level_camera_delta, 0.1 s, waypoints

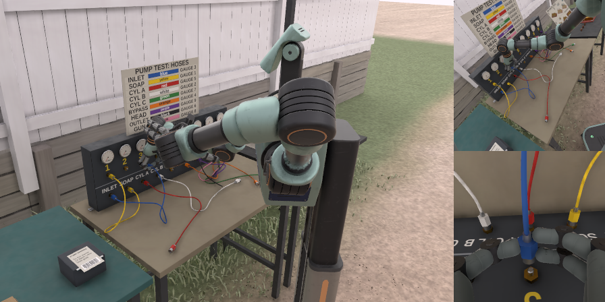R -334 824 1592, -20 96 17, -66 0 -75, 12, tips 0 -16 129, 12 11 130, -12 13 130. L -110 428 985, -2 34 94, 91 40 -12, 126, tips 0 102 126, 12 -103 129, -12 -103 129. Base. Camera 981, 1 42 91, 100 -3 0

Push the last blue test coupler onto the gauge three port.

R490499509500501500489t500514491i500488494m500488494 L500500500500500501500t500500500i500501500m500501500
